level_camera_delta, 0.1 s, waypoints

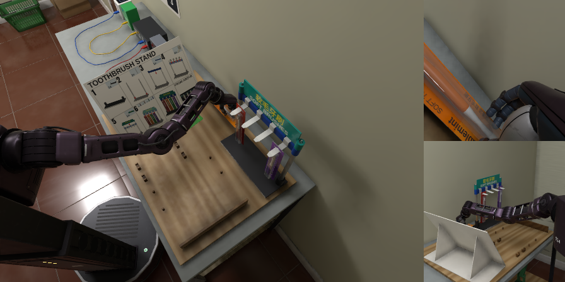R 46 836 656, 12 98 -17, 83 -1 56, 23, tips 12 21 104, 20 60 105, 5 52 105, -8 34 48, -18 34 44. Base. Camera 893, -3 86 51, 100 4 0

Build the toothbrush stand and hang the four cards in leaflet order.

R489481504500499500486t502520494i499489497m499490495r500500499l500500500 B500500501
